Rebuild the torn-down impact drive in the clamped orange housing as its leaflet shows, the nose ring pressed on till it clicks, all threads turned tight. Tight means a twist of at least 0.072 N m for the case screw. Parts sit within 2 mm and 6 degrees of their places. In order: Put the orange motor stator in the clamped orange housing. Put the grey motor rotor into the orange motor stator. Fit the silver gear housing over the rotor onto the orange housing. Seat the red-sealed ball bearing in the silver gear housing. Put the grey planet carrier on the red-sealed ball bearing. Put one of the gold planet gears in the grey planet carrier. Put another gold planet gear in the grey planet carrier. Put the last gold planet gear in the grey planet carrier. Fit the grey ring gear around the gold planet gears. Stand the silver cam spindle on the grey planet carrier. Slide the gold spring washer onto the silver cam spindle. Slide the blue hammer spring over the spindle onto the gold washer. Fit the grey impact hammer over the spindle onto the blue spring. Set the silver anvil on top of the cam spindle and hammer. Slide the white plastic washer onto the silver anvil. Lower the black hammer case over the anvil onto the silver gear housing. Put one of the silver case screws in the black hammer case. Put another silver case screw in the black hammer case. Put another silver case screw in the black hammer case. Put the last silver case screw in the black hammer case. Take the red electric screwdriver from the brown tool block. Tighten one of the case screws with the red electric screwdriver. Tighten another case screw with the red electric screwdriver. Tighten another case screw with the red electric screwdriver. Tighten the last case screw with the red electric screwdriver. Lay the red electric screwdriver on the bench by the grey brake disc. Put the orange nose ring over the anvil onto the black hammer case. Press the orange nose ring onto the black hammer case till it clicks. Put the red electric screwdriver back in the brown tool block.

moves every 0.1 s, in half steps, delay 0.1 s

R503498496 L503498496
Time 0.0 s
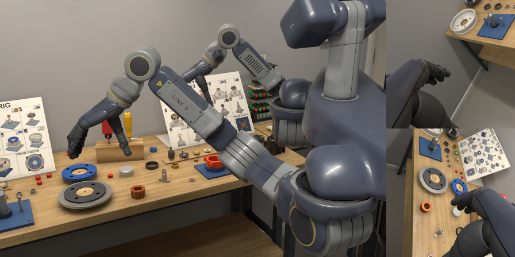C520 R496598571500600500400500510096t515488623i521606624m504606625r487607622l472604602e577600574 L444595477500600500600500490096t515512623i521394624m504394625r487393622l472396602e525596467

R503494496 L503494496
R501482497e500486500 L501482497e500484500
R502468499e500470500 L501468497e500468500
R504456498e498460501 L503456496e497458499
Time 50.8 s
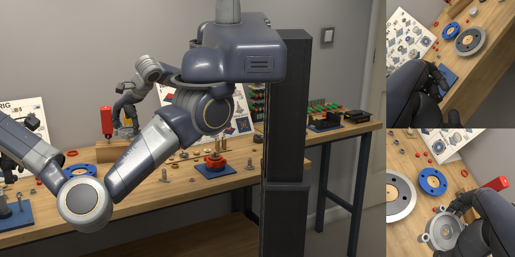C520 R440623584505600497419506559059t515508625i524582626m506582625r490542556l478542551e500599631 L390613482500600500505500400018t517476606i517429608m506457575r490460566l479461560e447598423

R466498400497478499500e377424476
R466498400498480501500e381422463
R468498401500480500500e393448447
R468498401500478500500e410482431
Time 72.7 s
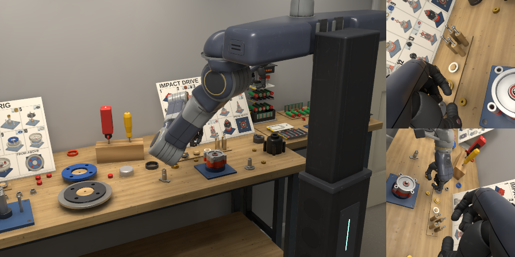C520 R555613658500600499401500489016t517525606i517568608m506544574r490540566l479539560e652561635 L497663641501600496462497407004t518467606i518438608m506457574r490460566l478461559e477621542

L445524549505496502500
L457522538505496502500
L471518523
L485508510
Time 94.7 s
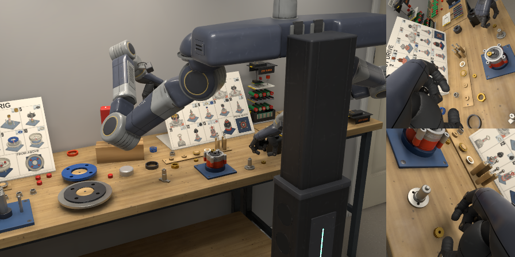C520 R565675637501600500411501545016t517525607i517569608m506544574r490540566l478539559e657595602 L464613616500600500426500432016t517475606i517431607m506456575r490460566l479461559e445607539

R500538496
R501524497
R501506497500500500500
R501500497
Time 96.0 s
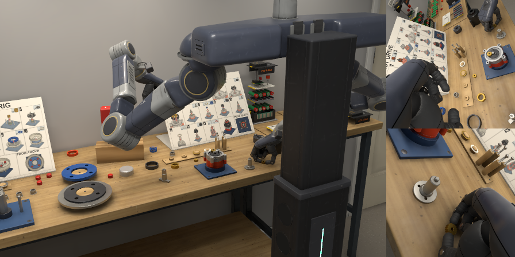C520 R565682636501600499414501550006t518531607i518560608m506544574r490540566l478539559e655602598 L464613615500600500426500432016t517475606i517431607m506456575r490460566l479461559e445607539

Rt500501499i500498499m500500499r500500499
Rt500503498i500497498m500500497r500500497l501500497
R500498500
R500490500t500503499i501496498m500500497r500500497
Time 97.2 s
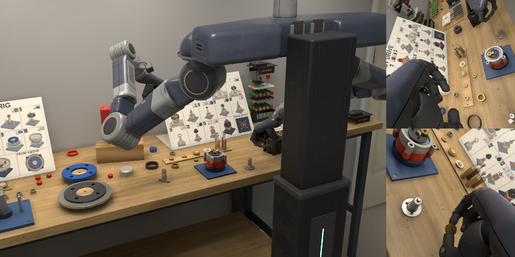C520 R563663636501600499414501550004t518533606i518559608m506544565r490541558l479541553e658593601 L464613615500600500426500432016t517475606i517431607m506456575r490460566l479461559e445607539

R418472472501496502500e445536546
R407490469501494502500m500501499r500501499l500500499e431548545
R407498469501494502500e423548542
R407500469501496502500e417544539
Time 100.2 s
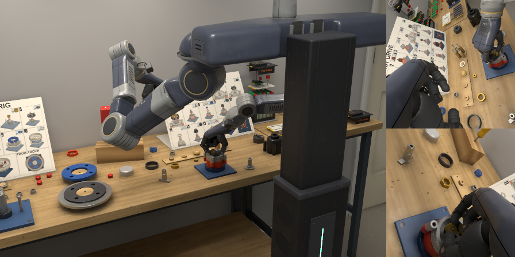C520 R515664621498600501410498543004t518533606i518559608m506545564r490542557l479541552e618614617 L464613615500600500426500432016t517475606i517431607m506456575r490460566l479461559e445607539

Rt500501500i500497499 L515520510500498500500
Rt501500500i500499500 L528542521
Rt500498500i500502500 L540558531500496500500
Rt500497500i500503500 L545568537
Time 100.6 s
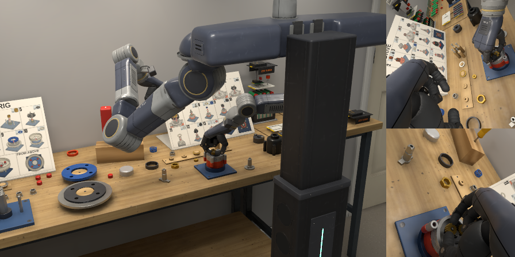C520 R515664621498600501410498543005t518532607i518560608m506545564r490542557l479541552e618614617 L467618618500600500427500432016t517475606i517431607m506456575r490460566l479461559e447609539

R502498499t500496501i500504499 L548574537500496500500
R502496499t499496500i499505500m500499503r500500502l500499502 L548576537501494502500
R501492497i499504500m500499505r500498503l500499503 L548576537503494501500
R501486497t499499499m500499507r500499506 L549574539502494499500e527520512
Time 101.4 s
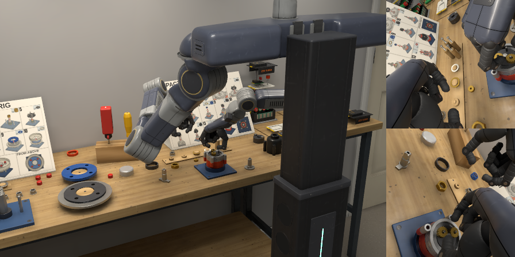C520 R515657621497600501410497543013t517527606i517567608m506543573r490540564l478539558e618611620 L487651635501600499432500427016t517475606i517431607m506456575r490460566l479461559e460620545

R552436544499480498500 L543574533502496499500
R559438550499478498500 L536572528502496499500
R560440551499478498500 L524560519
R558440552499476498500 L511544508
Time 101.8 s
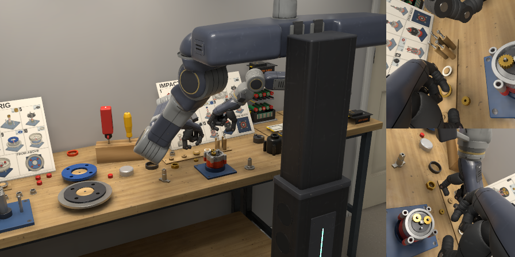C520 R525643630498600500405498530013t517527606i517567608m506543574r490540566l479539560e629597625 L496668643501600499435500424016t517475606i517431607m506456575r490460566l479461559e466623549

R558440551499476498500 L503522501
R558440551499476498500 L501506497
R558440551499476498500
R558442551499476498500
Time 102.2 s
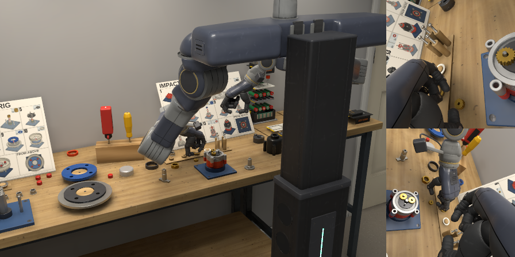C520 R538630642499600500401499512013t517527606i517567608m506543574r490540566l479539560e640586624 L498674645501600500435501424016t517475606i517431607m506456575r490460566l479461559e468624550

R557444549499476498500
R553446546499478498500e506472503
R544454538499482498500e501474506
R532466528502486499500e496478509
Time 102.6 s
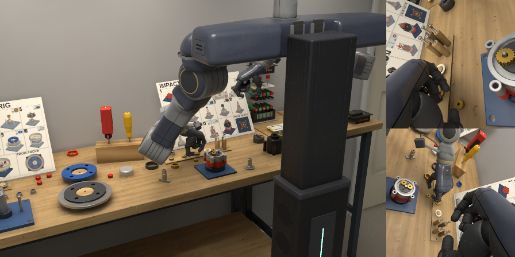C520 R551617654500600499400500495013t517527606i517567608m506543574r490540566l479539560e643581623 L498674645501600500435501424016t517475606i517431607m506456575r490460566l479461559e468624550

R517482514e497486506
Re497494504
R498498496499500498500
hold
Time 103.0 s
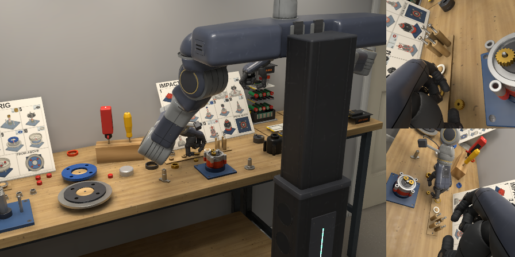C520 R556613658500600500401500489013t517527606i517567608m506543574r490540566l479539560e644578623 L498674645501600500435501424016t517475606i517431607m506456575r490460566l479461559e468624550

R499498498500500500500
hold
hold
Rt501498504i500504505m500500504
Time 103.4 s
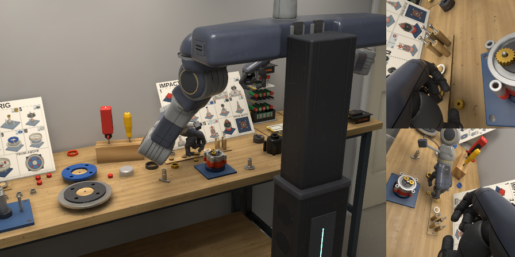C520 R555613658501600499401500488013t517527606i517567608m506543574r490540566l479539560e644578624 L498674645501600500435501424016t517475606i517431607m506456575r490460566l479461559e468624550

Rt501488514i498515514m499503520
Rt500473518i501530516m498524542
Rt500468512i503532509m500555544
Rt499475503i506520501m501553527
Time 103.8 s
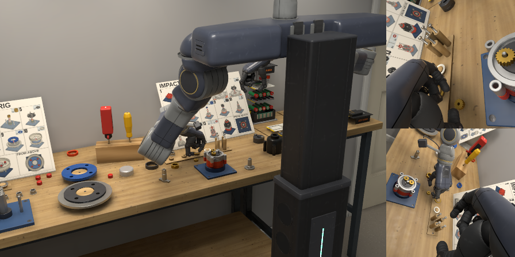C520 R556613658501600499401500488038t518514621i516585623m505548599r490540566l479539560e644578624 L498674645501600500435501424016t517475606i517431607m506456575r490460566l479461559e468624550

Rt497487498i506508499m502538507
Rm501516499
hold
hold
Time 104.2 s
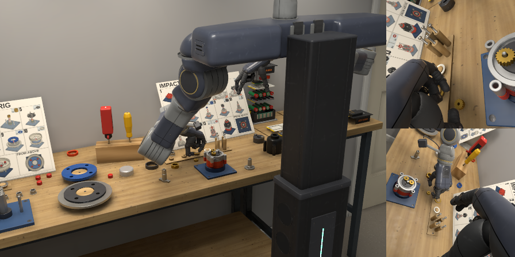C520 R556613658501600499401500488096t516489623i523606624m506604626r490540566l479539560e644578624 L498674645501600500435501424016t517475606i517431607m506456575r490460566l479461559e468624550

Rt500508501i500496501m500495500 L498520501
Rt500511501i500488501m500487500 L496538502
Rt500514501i500487501m500487501 L498540501
Rt500512500i500489500m500487500 L499532498
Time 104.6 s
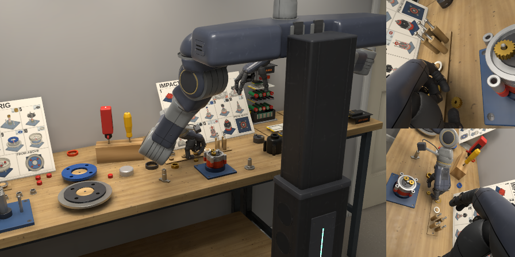C520 R556613658501600499401500488089t515496624i523600626m506600625r490540566l479539560e644578624 L498678645501600500435501424016t517475606i517431607m506456575r490460566l479461559e469624550

Rt500512500i500489500m500488500 L499516498
Rt500513500i500489500m500488500
Rt500513500i500489500m500488500
Rt500510500i500489500m500488500 Li500500501
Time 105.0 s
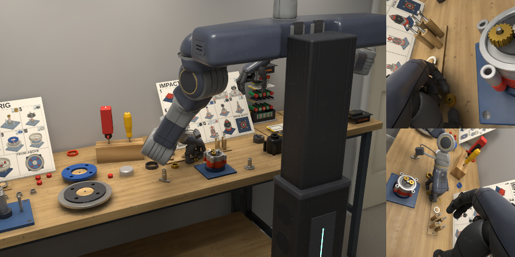C520 R556613658501600499401500488057t515511625i523584626m506583625r490540566l479539560e644578624 L497683645501600500435501424016t517475606i517431607m506456575r490460566l479461559e470625551

Rt500499500i500499500m500499500 Lt501499500
Rt500504499i500497499m500497499r500500499l500500499
R498500496t500501500i500495500m500496500r499500500l500499500
Rt500504500i500495500m500495500
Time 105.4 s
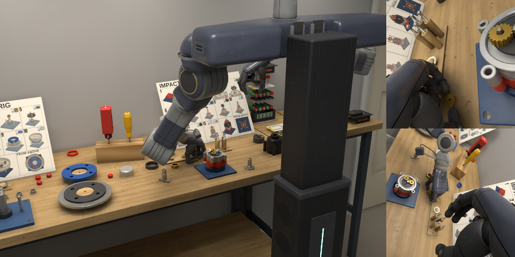C520 R556613658501600499401500488043t515518624i523577625m506575625r490540566l479539559e644578624 L498682645501600500435501424015t517475606i517432607m506456575r490460566l479461559e470625551

Rt500500501i500499500m500500501r500500501 Li499500501
Rt500505499i500498499m500498499r500500499l500501499
Rt500502500i500498500m500499500r501500500l500501500
Rt500504499i500498500m500497499 Lt499501500i499499501
Rt500506499i500497500m500497499r500500497l500500498 Lt500495500i501505500
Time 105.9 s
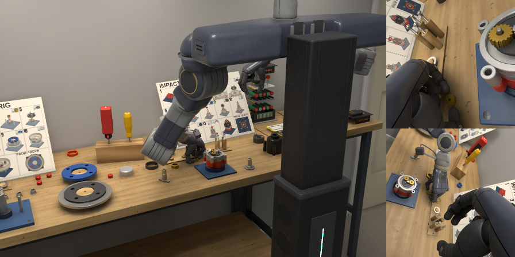C520 R555613658501600499401500488032t515523624i523571625m506570625r490540565l479539559e644578624 L498682645501600500435501424014t518474606i517432608m506456575r490460566l479461559e470625551

Rt500499500i501500500m500501500r499500501l500499500 Lt500495500
Rm500502501l500500501
Rt500497501i500501500r500500502 Lt500498500i500505500
Li500505500
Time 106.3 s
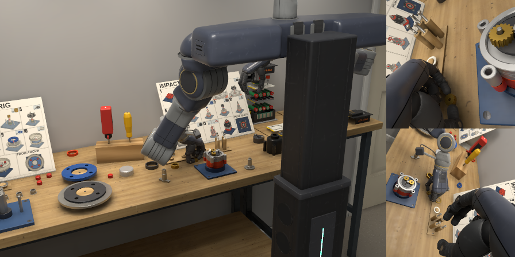C520 R555613658501600499401500488031t515524624i524570625m506570625r490540566l478539560e644578624 L498683645501600500435501424008t517470606i518437607m506456575r490460566l479461559e470625551

Lt500498500i500505500
Lt500497500i500505500
Lt500500499i500501499m500500499r500500499
Lt501498498i501502498m500500497r500500497l500500498
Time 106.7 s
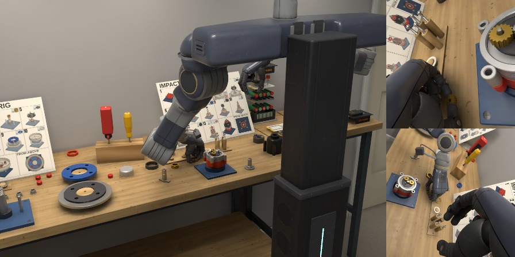C520 R555613658501600499401500488032t515524625i524570625m506571625r490540566l478539560e644578624 L498682645501600500435501424005t517469607i518441608m506457574r490460566l479461559e470625551

Ll500500497
L499496498t500496499i500504499m500500497r500500497
L501486497m500500497r500500497l501500497
L501472497m500500497r500500497
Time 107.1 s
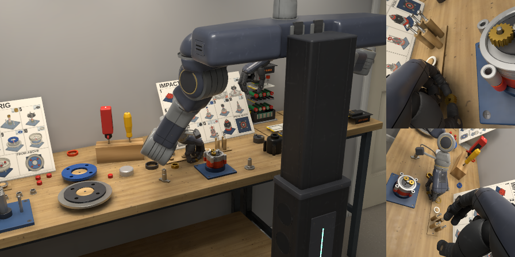C520 R555613658501600499401500488032t515524625i524570625m506571625r490540566l478539560e644578624 L497682645501600500435501424004t518467606i518440607m506456571r490460563l479461557e470625551

L499460498m500500497r500500497l500499498e486488503
L499442498i501504498m500500497r500500497l500499498
L498420496
L508412486500494500500m500500497r499499498l500499499
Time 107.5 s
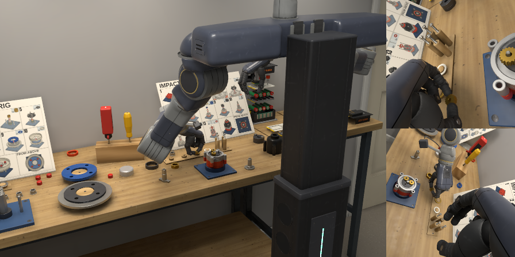C520 R555613658501600499401500488032t515524625i524570625m506571625r490540566l478539560e644578624 L498672645501600500435501424003t518467606i518441608m506456567r491460559l479460553e468623550

L527416469500484500500
L546440452502474499500
R500498496 L555468442502468499500m500499499r500498499l500499499
L560490439501466497500
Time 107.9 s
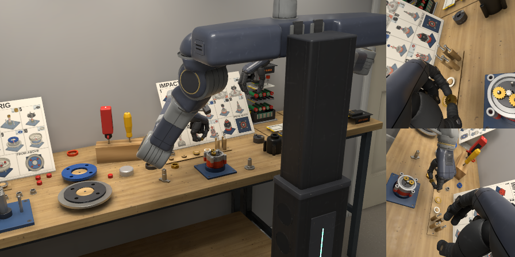C520 R555613658501600499401500488032t515524625i524570625m506571625r490540566l478539560e644578624 L504656638501600502447502415003t518467606i518440608m506456565r490459558l478459553e468625546

L560498439501466497500
L554498445504470498500e553532450
L544498455502476499500
L527498469500484500500
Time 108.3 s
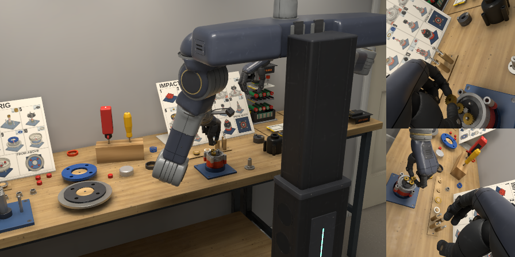C520 R555613658501600499401500488032t515524625i524570625m506571625r490540566l478539560e643578624 L517655626502600504469504405004t518467606i518440608m506455564r490458557l478458552e479634533

L510500485500494500500
hold
L499500498500500500500
L499500498
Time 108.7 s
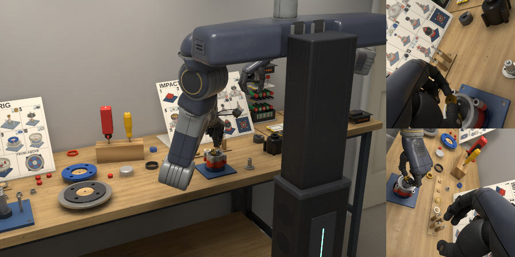C520 R555613658501600499401500488032t515524625i524570625m506571625r490540566l478539560e643578624 L519655623502600504474504404004t518467606i518440608m506455564r490458557l478458552e484636530

hold
L499506498
L497516499
L497524499
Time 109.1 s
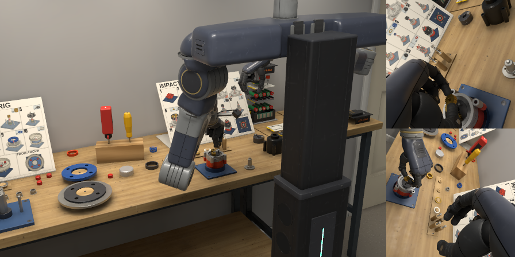C520 R555613658501600499401500488032t515524625i524570625m506571625r490540566l478539560e643578624 L519657623502600504474504404004t518467606i518440608m506455564r490458557l478458552e484636530

L498526501
L497524499
L499522498
L499516498
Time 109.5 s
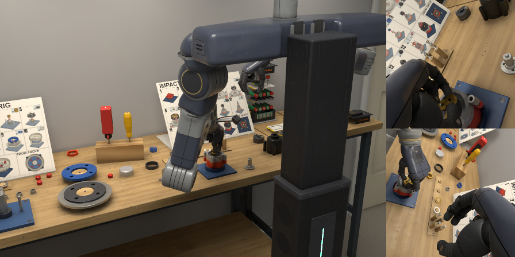C520 R555613658501600499401500488032t515524625i524570625m506571625r490540566l478539560e643578624 L519662624502600504474504404004t518467606i518440608m506455564r490458557l478458552e486637527

hold
hold
hold
hold
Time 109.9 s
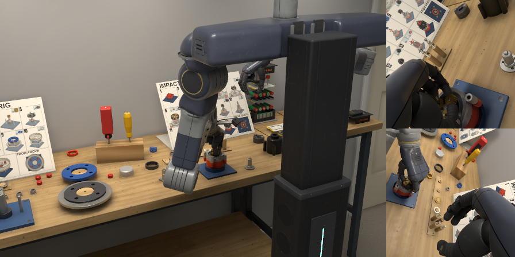C520 R555613658501600499401500488032t515524625i524570625m506571625r490540566l478539560e643578624 L519664624502600504474504404004t518467606i518440608m506455564r490458557l478458552e487637526

hold
L498498496
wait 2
Lt500498499
Lt500499500i500501500
Lt500501500i500499500
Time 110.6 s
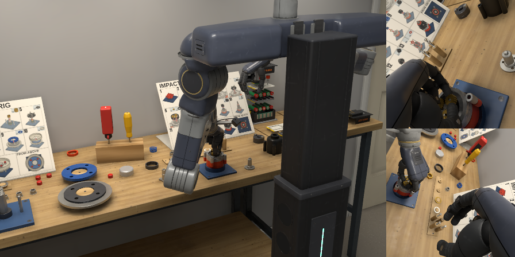C520 R555613658501600499401500488032t515524625i524570625m506571625r490540566l478539560e643578624 L519664624502600504474504404004t518467606i518440608m506455564r490458557l478458552e487637526

Lt500502500i500498500
Lt500504501i500497499
Lt500505500i500496499
Lt500503500i499495500m500501505r500501504l500500502
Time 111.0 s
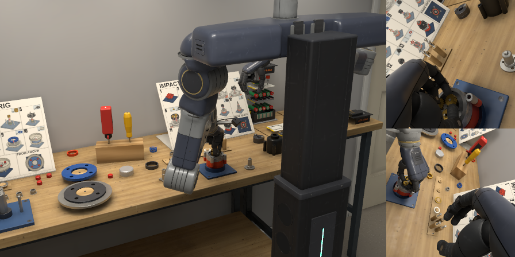C520 R555613658501600499401500488032t515524625i524570625m506571625r490540566l478539560e643578624 L519664624502600504474504404007t518470607i518438608m506455564r490458557l478458552e487637526

Lm500500506l500502505
Lm500500506l500501504
Lm500500505r500500502
Lm500501504r500500502l500500502
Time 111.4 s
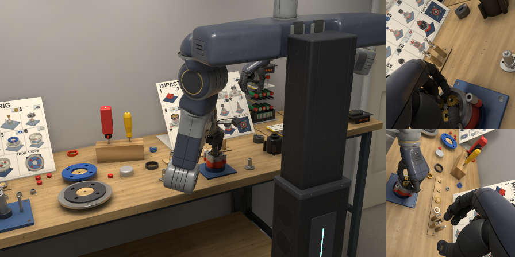C520 R555613658501600499401500488032t515524625i524570625m506571625r490540566l478539560e643578624 L519664624502600504474504404013t518473607i517433608m506456570r490459561l478460556e487637526

L499498498r500500502
L499496498r500500502
L499492498r500500502l501500501
L500486496
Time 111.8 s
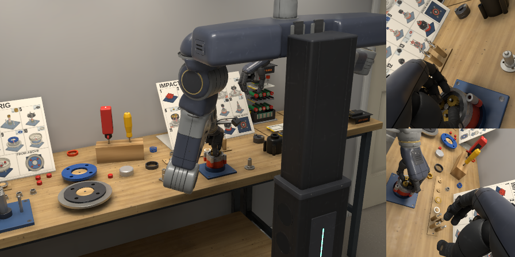C520 R555613658501600499401500488032t515524625i524570625m506571625r490540566l478539560e643578624 L519664624502600504474504404012t518473607i517433608m506457574r490459563l478460558e487637527

L500474496r500501501
L499460498r500501501l500501501
L499456498
L499462498
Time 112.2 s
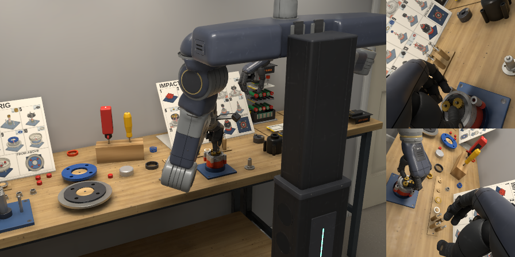C520 R555613658501600499401500488032t515524625i524570625m506571625r490540566l478539560e643578624 L519658624502600504474504404012t518473607i517433608m506457574r490459565l479460559e485636529

L499478498r500500501
L499492498
L500498496
hold
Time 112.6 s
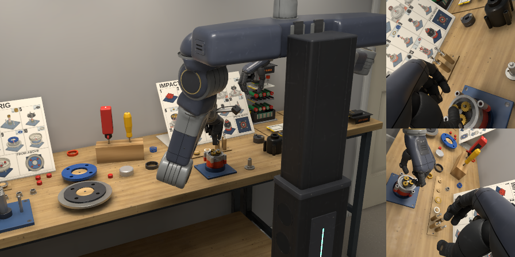C520 R555613658501600499401500488032t515524625i524570625m506571625r490540566l478539560e643578624 L519653624502600504474504404012t518473607i517433608m506457574r490460566l478461559e482635532

hold
Lt500503504i499496506m500500505
Lt500513513i500484515m499495523
Lt500526517i502471516m499471544
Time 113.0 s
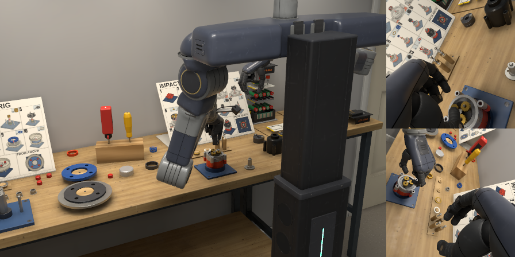C520 R555613658501600499401500488032t515524625i524570625m506571625r490540566l478539560e643578624 L519653624502600504474504404016t518475610i517430613m506457577r490460566l478461559e482635532

Lt499533511i505470508m500448542
Lt499525503i505483502m501446525
Lt498513499i505492499m501465506
Li503496499m501484500
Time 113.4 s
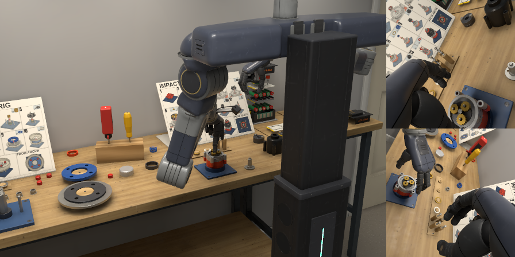C520 R555613658501600499401500488032t515524625i524570625m506571625r490540566l478539560e643578624 L519653624502600504474504404094t517510624i521397625m506403626r490460566l478461559e482635532

hold
Lt499501500
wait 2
L469500501t500495501i500509501m500505500
L438504507t500487501i500516501m500512500e481494494
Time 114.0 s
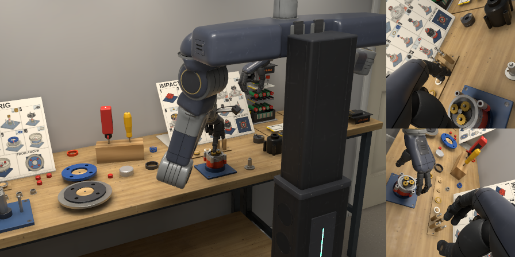C520 R555613658501600499401500488032t515524625i524570625m506571625r490540566l478539560e643578624 L519653624502600504474504404096t515512623i524394624m506393625r490460566l478461559e482635532

L414506509498500501500t500486501i500514501m500512500
L401506511t500489501i500505500m500512500
L395504512498500501500i500503500m500505500
L392504511m500504500
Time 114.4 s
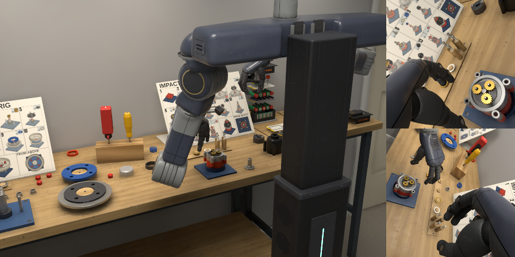C520 R555613658501600499401500488032t515524625i524570625m506571625r490540566l478539560e643578624 L501654626501600503473503404074t515498626i524410626m506407625r490460566l478461559e478634530

L394506511498500501500t500499498m500502500
L395506512t500502500i500503500m500504500r500500499
L395506512498500501500t500500499i500501500m500501500r499500500
L397510511t500498500i500501500m500501500r500500499e454472512
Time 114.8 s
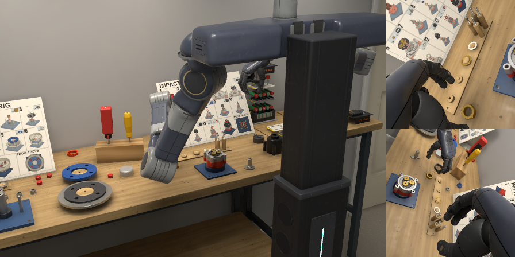C520 R555613658501600499401500488032t515524625i524570625m506571625r490540566l478539560e643578624 L478656630501600501473502404068t515496625i524412625m506412625r490460566l478461559e470630531

L407528510t500493500i500503500m500503500r500500497l501500498
L422546508498498501500t500499500i500499500m500499500r500500501l501500500
L455552505r500500501
L482546501m500498500
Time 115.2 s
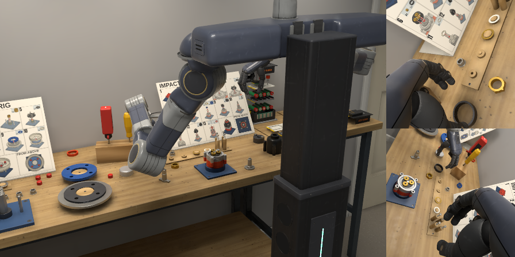C520 R555613658501600499401501488032t515524625i524570625m506571625r490540566l478539560e644578624 L457662632501600500474500404063t515492625i524414625m506414625r490460565l479461558e462626534

L496528497
L501508497
hold
hold
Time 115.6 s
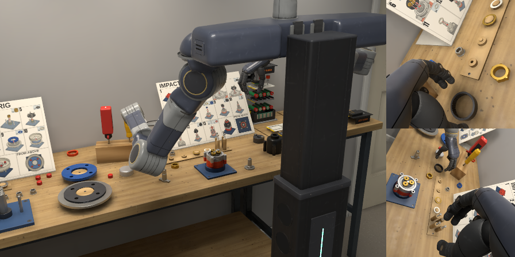C520 R555613658501600499401501488032t515524625i524570625m506571625r490540566l478539560e644578624 L455669633500600500474500403067t515494624i524412625m506412625r490460566l479461559e463626534

hold
hold
L502500499
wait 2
L501498497
hold
L501502497
L499518498
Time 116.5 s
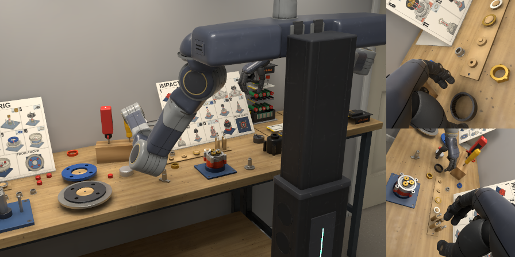C520 R555613658501600499401501488032t515524625i524570625m506571625r490540566l478539560e644578624 L455669633500600500474500403067t515494624i524412625m506412625r490460566l479461559e463626534

L497534499
L497536499
L499528498
L501516497
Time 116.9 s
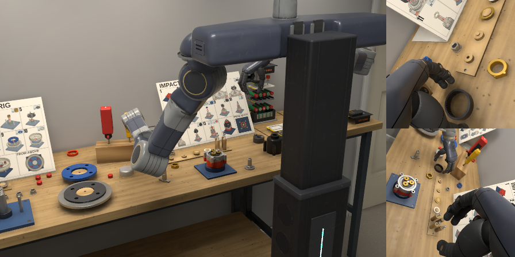C520 R555613658501600499401501488032t515524625i524570625m506571625r490540566l478539560e644578624 L455675633500600500474500403067t515494624i524412625m506412625r490460566l479461559e465627534

hold
hold
hold
Lt500495500i500505500m500505500
hold
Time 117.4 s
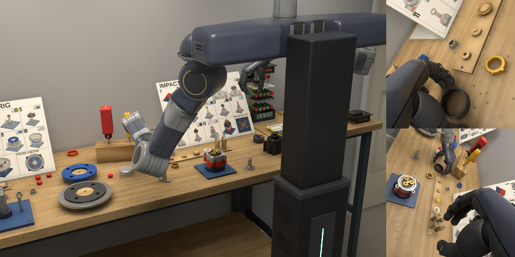C520 R555613658501600499401501488032t515524625i524570625m506571625r490540566l478539560e644578624 L455677633500600500474500403067t515494624i524412625m506412625r490460566l479461559e465627534

Li500505500m500505500
Lt500496500i500505500m500505500
Lt500496500i500505500m500505500
Lt500496500i500505500m500505500
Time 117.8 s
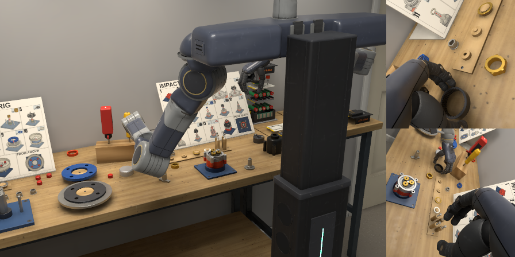C520 R555613658501600499401501488032t515524625i524570625m506571625r490540566l478539560e644578624 L455677633500600500474500403055t515489625i524418625m506418625r490460566l479461559e465627534

Lt500496500i500505500m500505500
Lt500496500i500505500m500505500
Lt500501500i500505500m500500499
Lt500496500i500501500m500501500
